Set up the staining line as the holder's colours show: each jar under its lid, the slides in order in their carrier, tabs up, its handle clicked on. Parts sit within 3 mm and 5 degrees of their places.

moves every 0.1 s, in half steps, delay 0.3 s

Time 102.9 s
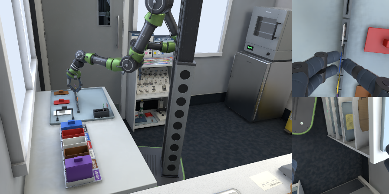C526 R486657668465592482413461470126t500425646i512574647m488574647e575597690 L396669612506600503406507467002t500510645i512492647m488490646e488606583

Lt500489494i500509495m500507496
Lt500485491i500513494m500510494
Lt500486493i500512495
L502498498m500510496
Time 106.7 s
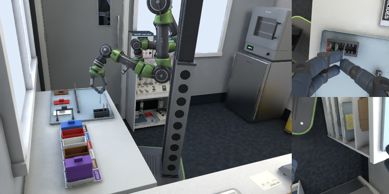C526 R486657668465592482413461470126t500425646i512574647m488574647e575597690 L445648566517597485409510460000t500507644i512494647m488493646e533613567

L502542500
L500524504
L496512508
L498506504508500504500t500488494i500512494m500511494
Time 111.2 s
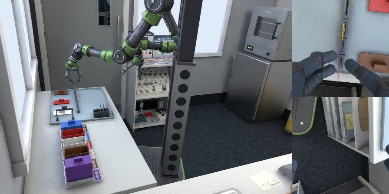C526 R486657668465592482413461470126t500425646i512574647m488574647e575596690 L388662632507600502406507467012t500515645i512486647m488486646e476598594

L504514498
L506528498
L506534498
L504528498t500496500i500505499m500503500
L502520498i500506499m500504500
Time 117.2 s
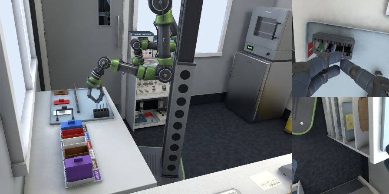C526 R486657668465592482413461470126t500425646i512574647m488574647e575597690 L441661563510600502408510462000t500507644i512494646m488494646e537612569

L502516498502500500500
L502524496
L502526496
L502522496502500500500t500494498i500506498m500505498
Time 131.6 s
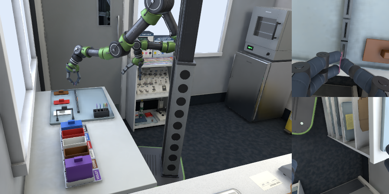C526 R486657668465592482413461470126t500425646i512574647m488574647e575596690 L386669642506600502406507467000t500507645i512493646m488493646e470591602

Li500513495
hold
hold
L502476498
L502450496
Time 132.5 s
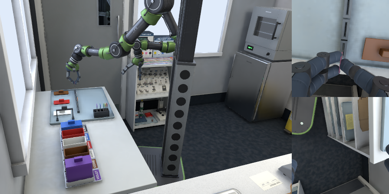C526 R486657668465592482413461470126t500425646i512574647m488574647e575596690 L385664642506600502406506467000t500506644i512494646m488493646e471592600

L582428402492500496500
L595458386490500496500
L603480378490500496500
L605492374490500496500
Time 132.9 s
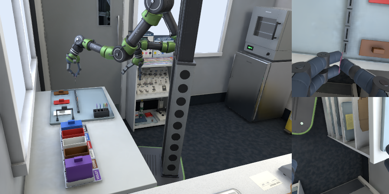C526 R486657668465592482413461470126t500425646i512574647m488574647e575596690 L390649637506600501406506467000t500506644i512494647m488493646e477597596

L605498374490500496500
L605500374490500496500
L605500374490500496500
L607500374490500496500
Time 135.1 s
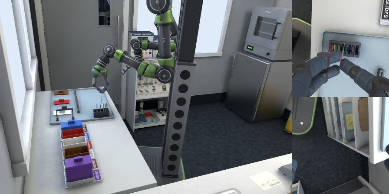C526 R486657668465592482413461470126t500425646i512574647m488574647e575597690 L447646567513598483406506465000t500507645i512494646m488493646e539612565

L498500504502494496500
L494504506502490492500
L494524506
L496546504502494496500
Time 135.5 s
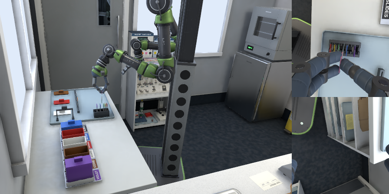C526 R486657668465592482413461470126t500425646i512574647m488574647e575597690 L447647567513598483407506465000t500507645i512494647m488493646e538612565

L500562502
L502564500
L502550500
L502532502
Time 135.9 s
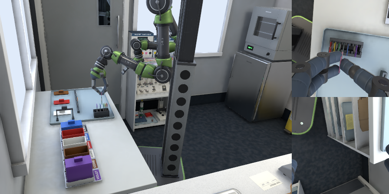C526 R486657668465592482413461470126t500425646i512574647m488574647e575597690 L446651568517597485408510461000t500507645i512494647m488493646e536612566

L498516506
L498508508502500500500
L500504498514500504500
L506504484526500509500
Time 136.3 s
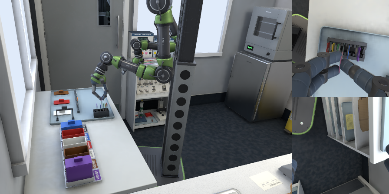C526 R486657668465592482413461470126t500425646i512574647m488574647e575597690 L447659568517597485409510461000t500507645i512494647m488493646e537612565

L511506478530500511500
L511506478526500511500
L506504486518500508500
hold
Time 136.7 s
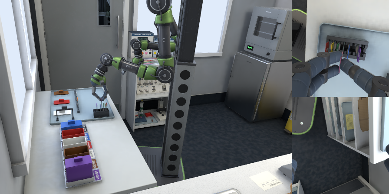C526 R486657668465592482413461470126t500425646i512574647m488574647e575597690 L447660568515599493408511461000t500506645i512494646m488493646e539612566

hold
hold
hold
L502508498
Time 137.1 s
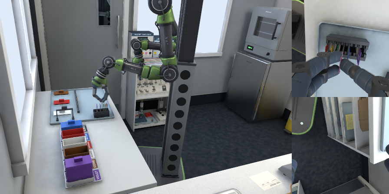C526 R486657668465592482413461470126t500425646i512574647m488574647e575597690 L448661566510599503408511462000t500506645i512494646m488493646e544611568

L502516496502500502500
L502520496
L502518496t500489495i500510495m500508497
L500512498502500500500t500496499i500504499m500503499
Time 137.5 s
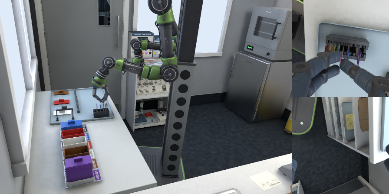C526 R486657668465592482413461470126t500425646i512574647m488574647e575597690 L448662566510599503408511463000t500506645i512494646m488493646e544611568

L500504498t500501500i500499500m500499500
Lt500502500i500498500m500498500
L498494500t500499499i500501499m500501499
L486472508t500501500i500500499m500500499
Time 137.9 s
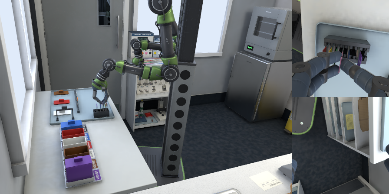C526 R486657668465592482413461470126t500425646i512574647m488574647e575597690 L448664565510599504408511463000t500507646i512494647m488493646e545610569

L466450515500502502500t500506500i500494500m500494500
L431448528t500508500i500492500m500492500
L399464540498504502500t500506500i500494500m500495501
L379482549498504502500t500502500m500499500
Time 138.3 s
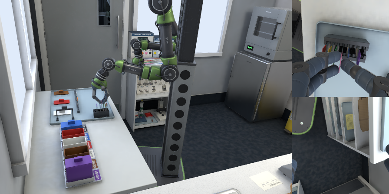C526 R486657668465592482413461470126t500425646i512574647m488574647e575597690 L447662566510599505408511463000t500509645i512492646m488491646e544611569

L369492553498504504500m500501500
L369496555500504504500m500501500
L373502553500504504500
L391520547
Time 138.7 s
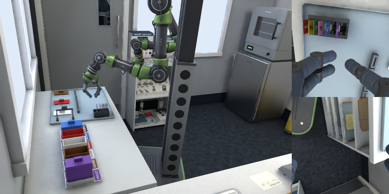C526 R486657668465592482413461470126t500425646i512574647m488574647e575597690 L431657572509600503407509464013t500515645i512486646m488485646e530613568

L415538536
L449536523500502502500
L476522509
hold
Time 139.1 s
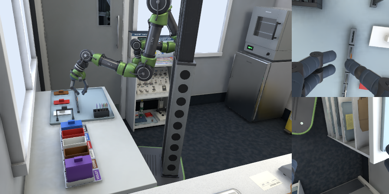C526 R486657668465592482413461470126t500425646i512574647m488574647e575597690 L411658580508600503406508466012t500515645i512486646m488486646e509612571

L500502500500500502500
hold
hold
L504514500
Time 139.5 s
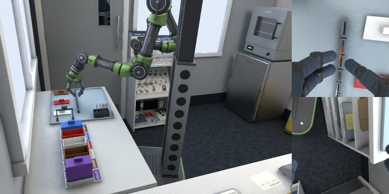C526 R486657668465592482413461470126t500425646i512574647m488574647e575597690 L406662582507600503406508467012t500515645i512486646m488486646e503611572

L506528500500500502500
L506532500
L506528500t500496500i500504500m500504500
L502520500
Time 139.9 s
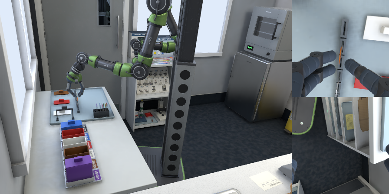C526 R486657668465592482413461470126t500425646i512574647m488574647e575597690 L406663582507600503406507467012t500515645i512486646m488486646e504612572

L502514500t500495500i500505500m500505500
Lt500495500i500505500m500505500
Lt500495500i500505500m500505500
Lt500495500i500505500m500505500
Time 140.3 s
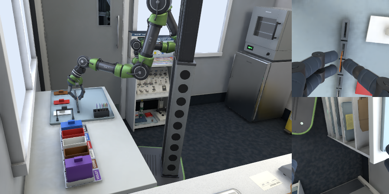C526 R486657668465592482413461470126t500425646i512574647m488574647e575597690 L407668582506600503406507467006t500512645i512489646m488489646e505612572

Lt500498499i500502499m500502499
Lt500492496i500506497m500506497
Lt500486492i500510494m500510494
L502486500t500486492i500511495m500511495
L502462500t500486493i500511495m500512495
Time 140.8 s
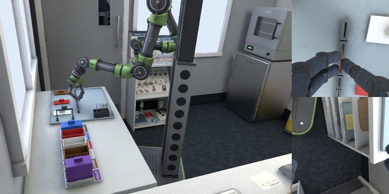C526 R486657668465592482413461470126t500425646i512574647m488574647e575597690 L406669582506600503406506467000t500508646i512493647m488493647e505612572

L504428498
L510398496498500500500
L528382487496498498500
L555384477492498496500
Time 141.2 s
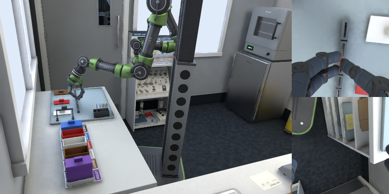C526 R486657668465592482413461470126t500425646i512574647m488574647e575597690 L406667582506600503406506467000t500506644i512493646m488494646e505612572

L583404464488498496500
L607434453484500494500
L623462445480500492500
L633482441478500491500
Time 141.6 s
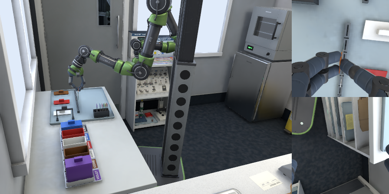C526 R486657668465592482413461470126t500425646i512574647m488574647e575597690 L410650581506600501406506466000t500506644i512493646m488494646e506612572

L623506445480498492500
L605532454484498494500
L573542468488498496500
L540532481
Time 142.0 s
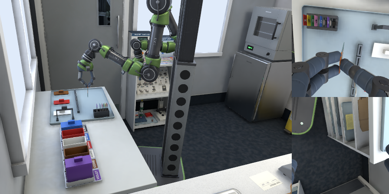C526 R486657668465592482413461470126t500425646i512574647m488574647e575597690 L431641571510599489406506465000t500506644i512493646m488494646e524613568

L516516492496500498500
hold
L502502500
hold
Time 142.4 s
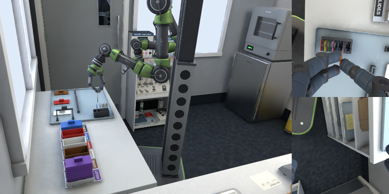C526 R486657668465592482413461470126t500425646i512574647m488574647e575597690 L442646566512598484407505464000t500506644i512493646m488494646e534612567

L502504500
L498524504502502494500
L494546508504502490500
L494562508
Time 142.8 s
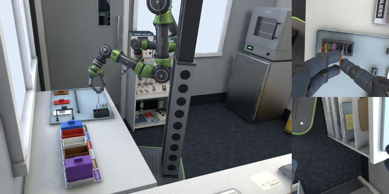C526 R486657668465592482413461470126t500425646i512574647m488574647e575597690 L443647566513598483407506464000t500506644i512493646m488494646e534612567

L496564506
L500552502
L502534502
L500516506
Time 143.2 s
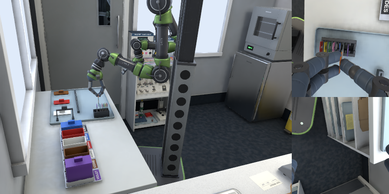C526 R486657668465592482413461470126t500425646i512574647m488574647e575597690 L442654567517597484407510465000t500506644i512493646m488494646e533613567

L500508508502500500500
L502504498514500504500
L506504486526500509500
L509504476530500511500m500513494
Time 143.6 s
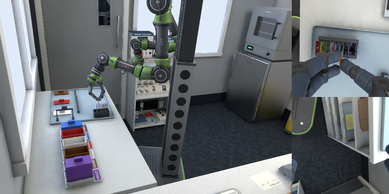C526 R486657668465592482413461470126t500425646i512574647m488574647e575597690 L442660568517597485407511465000t500506644i512493646m488494646e533613567

L509504478526500511500
L506504484518500508500
hold
hold
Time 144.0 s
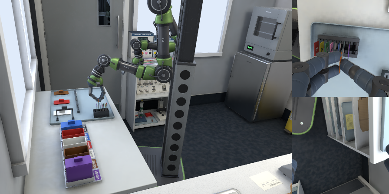C526 R486657668465592482413461470126t500425646i512574647m488574647e575597690 L443661565513599499406511467000t500506644i512493646m488494646e538612568

hold
hold
L502508498
L502516498502500500500
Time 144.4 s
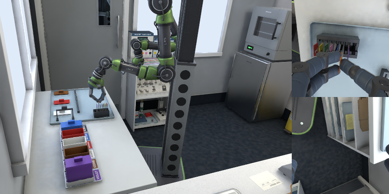C526 R486657668465592482413461470126t500425646i512574647m488574647e575597690 L443661564510599503406511467000t500506644i512493646m488494646e539612569

L502520496
L502518496502500502500t500490495i500508496m500510495
L500510498502500502500t500497499i500503499m500503499
Lt500501500i500499500m500499500
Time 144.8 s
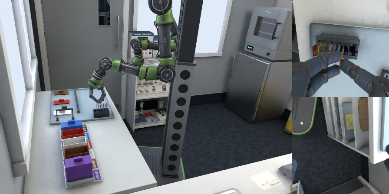C526 R486657668465592482413461470126t500425646i512574647m488574647e575597690 L443663564511599503406511467000t500506644i512493646m488494646e540612569

Lt500502500i500498500m500498500
L498496502t500500499i500500499m500500499
L482478518t500501500i500499500m500499500
L457462539t500505500i500495500m500494500
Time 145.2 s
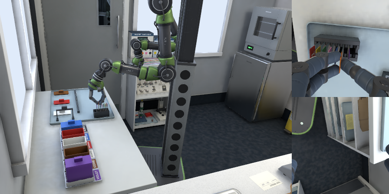C526 R486657668465592482413461470126t500425646i512574647m488574647e575597690 L443664564510599504406511467000t500508645i512492646m488493647e540611569

L422464566500500502500t500507500i500494500
L396478590498500502500i500496500
L377492607t500502501i500498501
L369496615498500502500
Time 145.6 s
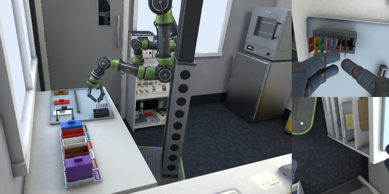C526 R486657668465592482413461470126t500425646i512574647m488574647e575597690 L439661567509599504406510467005t500511645i512489646m488489646e537612569

L369498617500500504500
L371498613
L388508601500500504500
L408516582
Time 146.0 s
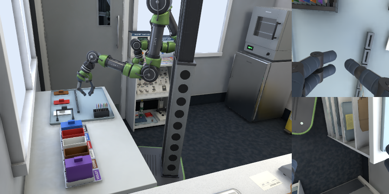C526 R486657668465592482413461470126t500425646i512574647m488574647e575597690 L419659584509600503406509467012t500515646i512486647m488486646e518613570

L443516553
L471510527
hold
hold
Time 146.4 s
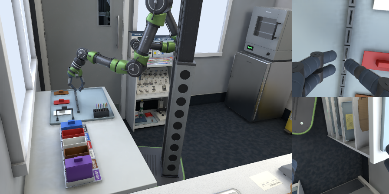C526 R486657668465592482413461470126t500425646i512574647m488574647e575597690 L401661600508600502406508467011t500515646i512486647m488486646e497610577

hold
hold
hold
L504514498500498502500
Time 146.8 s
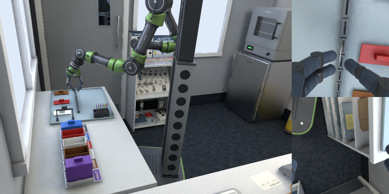C526 R486657668465592482413461470126t500425646i512574647m488574647e575596690 L399662602507600503406508467011t500515646i512486647m488486646e493608579

L506528498
L506534498
L504528498t500495500i500505500m500504500
L504520498
L502514500t500495500i500506500m500505500
